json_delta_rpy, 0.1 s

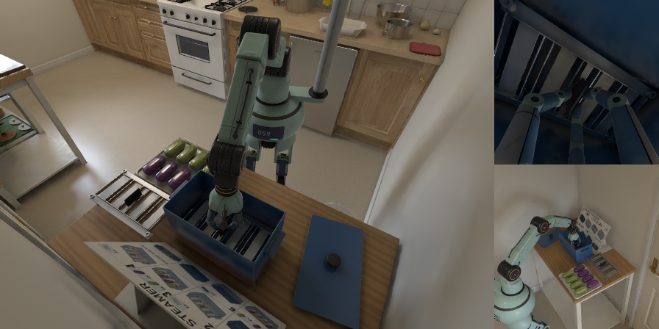R 636 -80 85, 10 -6 -99, -39 -92 2, 18, tips 0 -17 146, 15 8 146, -15 9 147. Base. Camera 1013 41 750, -68 -10 -72, -15 99 0

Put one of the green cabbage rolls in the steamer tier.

{"arm": {"position": {"x": 0.0, "y": 0.0, "z": 12.0}, "grip": 0.17, "thumb": {"thumb_x": 0.0, "thumb_y": -6.3, "thumb_z": 0.2}, "index": {"index_x": 5.1, "index_y": 3.2, "index_z": 0.2}, "middle": {"middle_x": -5.2, "middle_y": 3.0, "middle_z": -0.1}}}
